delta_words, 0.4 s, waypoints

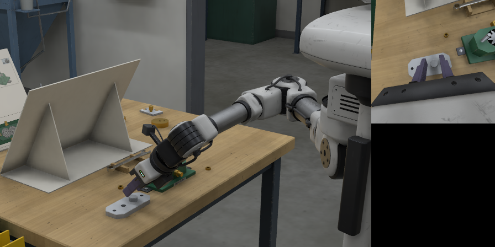R -123 638 1360, -56 72 40, 59 1 81, 32. Base. Camera 683, 0 33 94, 100 0 0

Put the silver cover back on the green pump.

R left 1 down 15 ccw 1 B500500500
